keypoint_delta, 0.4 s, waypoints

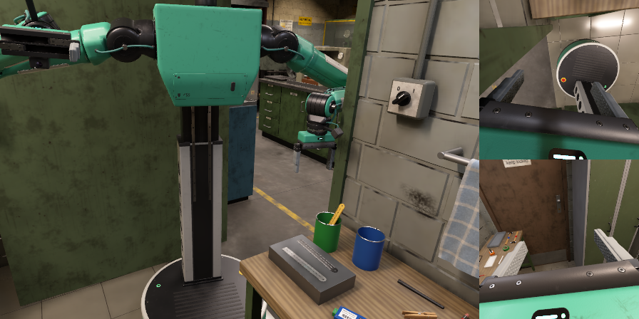R -340 31 556, 40 12 -91, -91 -8 -41, 110. L 255 396 991, 0 100 0, -96 0 -27, 110. Base. Camera 578, 1 35 93, 100 -3 0

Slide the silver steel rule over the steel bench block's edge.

R499500501500499500500500500 L499500501501500500501500500 B487459584
